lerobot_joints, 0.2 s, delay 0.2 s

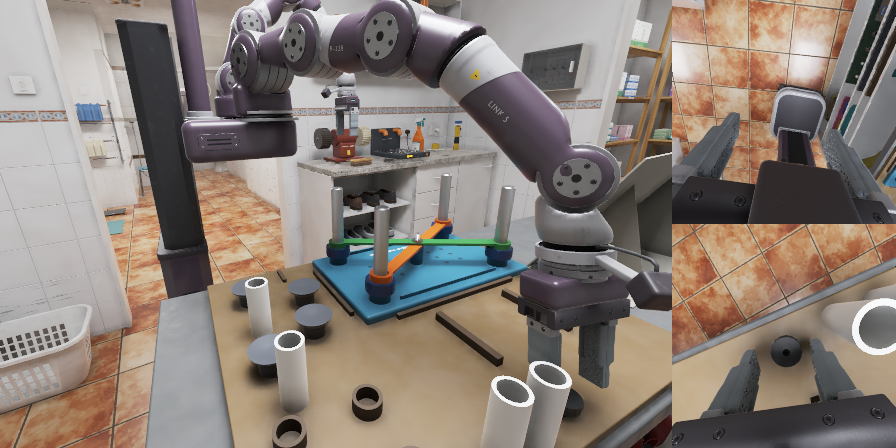R joints 69 88 -4 49 -11 38 -138, 244 -741 908, -5 -20 -98, -97 23 0, 56. L joints -1 22 15 105 0 39 1, 439 180 1137, 0 0 -100, 0 -100 0, 94. Torso joints 874. Base. Camera -108 -884 1192, 40 86 -32, 90 -43 -2
{"right_j1.pos": 69.1, "right_j2.pos": 87.6, "right_j3.pos": -4.1, "right_j4.pos": 49.3, "right_j5.pos": -10.9, "right_j6.pos": 37.7, "right_j7.pos": -138.0, "right_grip.pos": 59, "left_j1.pos": -1.0, "left_j2.pos": 21.7, "left_j3.pos": 15.3, "left_j4.pos": 104.5, "left_j5.pos": 0.1, "left_j6.pos": 38.6, "left_j7.pos": 1.0, "left_grip.pos": 100, "t1.pos": 873.6, "forward.pos": 0.0, "left.pos": 0.0, "turn_left.pos": 0.0}

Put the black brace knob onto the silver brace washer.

{"right_j1.pos": 69.2, "right_j2.pos": 89.2, "right_j3.pos": -4.0, "right_j4.pos": 48.0, "right_j5.pos": -10.7, "right_j6.pos": 37.2, "right_j7.pos": -138.1, "right_grip.pos": 59, "left_j1.pos": -1.1, "left_j2.pos": 21.7, "left_j3.pos": 15.3, "left_j4.pos": 104.5, "left_j5.pos": 0.1, "left_j6.pos": 38.6, "left_j7.pos": 1.1, "left_grip.pos": 100, "t1.pos": 873.6, "forward.pos": -0.1, "left.pos": 0.0, "turn_left.pos": 0.0}
